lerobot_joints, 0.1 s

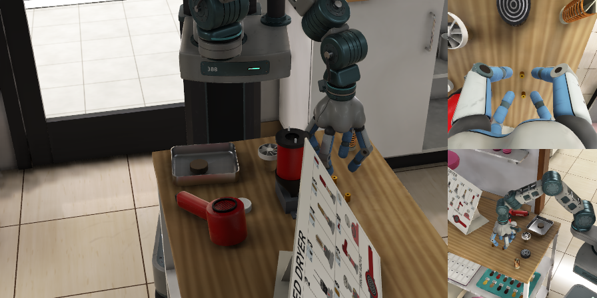R joints -3 -34 37 93 0 49 -23, 571 263 64, 0 0 -100, 51 86 0, 58, tips 0 -39 157, 37 0 158, 0 38 158, -37 0 158. Torso joints 587. Base. Camera 1844 56 901, -84 -2 -53, -1 100 -3
{"j1.pos": -2.8, "j2.pos": -33.8, "j3.pos": 37.4, "j4.pos": 93.3, "j5.pos": 0.2, "j6.pos": 49.1, "j7.pos": -23.0, "grip.pos": 36, "thumb_x.pos": 0.0, "thumb_y.pos": -39.2, "thumb_z.pos": 157.3, "index_x.pos": 37.5, "index_y.pos": 0.0, "index_z.pos": 157.8, "middle_x.pos": 0.0, "middle_y.pos": 37.6, "middle_z.pos": 157.9, "ring_x.pos": -37.4, "ring_y.pos": 0.0, "ring_z.pos": 157.6, "t1.pos": 586.7, "forward.pos": 0.0, "left.pos": 0.0, "turn_left.pos": 0.0}

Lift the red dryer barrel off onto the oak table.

{"j1.pos": -3.2, "j2.pos": -33.0, "j3.pos": 31.8, "j4.pos": 91.4, "j5.pos": 0.2, "j6.pos": 56.7, "j7.pos": -23.3, "grip.pos": 51, "thumb_x.pos": 0.0, "thumb_y.pos": -50.4, "thumb_z.pos": 157.1, "index_x.pos": 50.4, "index_y.pos": 0.0, "index_z.pos": 157.5, "middle_x.pos": 0.0, "middle_y.pos": 49.9, "middle_z.pos": 157.6, "ring_x.pos": -50.3, "ring_y.pos": 0.0, "ring_z.pos": 157.3, "t1.pos": 586.6, "forward.pos": 0.0, "left.pos": 0.0, "turn_left.pos": 0.0}
